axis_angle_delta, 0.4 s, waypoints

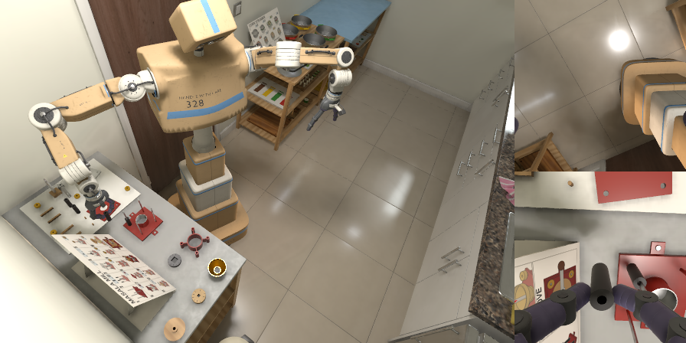R 230 -547 164, -1 0 -100, -42 91 0, 14, tips 0 -15 146, 0 16 147. L 386 414 453, 0 0 -100, 0 -100 0, 126, tips 0 75 146, 0 -74 147. Base. Camera 1007 -388 1305, -48 37 -79, 50 86 10

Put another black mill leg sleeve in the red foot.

right position: -0.1 0.1 0.1; gripper: 0.0; thumb: 0.0 0.3 -0.1; index: 0.0 -0.6 -0.2
left position: -0.1 0.1 0.0
base: 2.6 1.2 0.0
